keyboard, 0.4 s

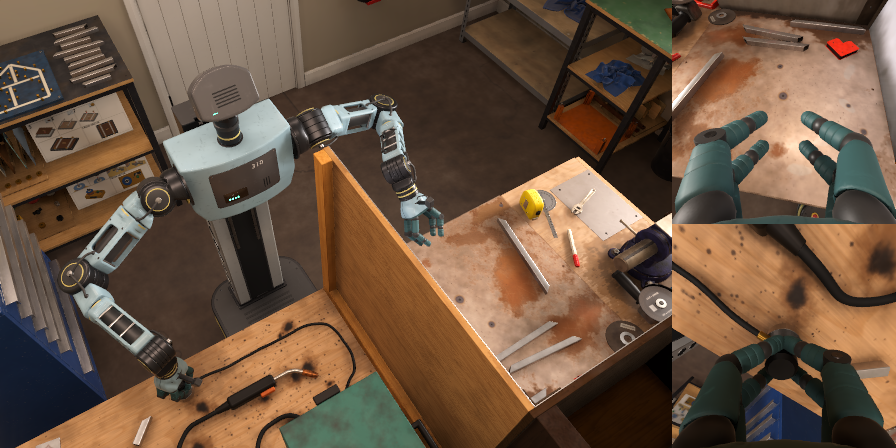R -433 1399 472, 0 100 0, -34 0 -94, 0, tips 20 -6 128, 19 5 130, -19 12 129, -19 -16 131. L 246 1287 862, 45 70 -55, -77 0 -64, 34, tips 19 25 131, 19 -25 131, -19 -25 131, -19 25 131. Base. Camera 1454, -1 82 58, 100 2 0

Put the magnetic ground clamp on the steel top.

R> r31 w2 e2 thumb 0 1 -1 index 0 -2 -1 middle 0 -1 -1 ring 0 2 -2
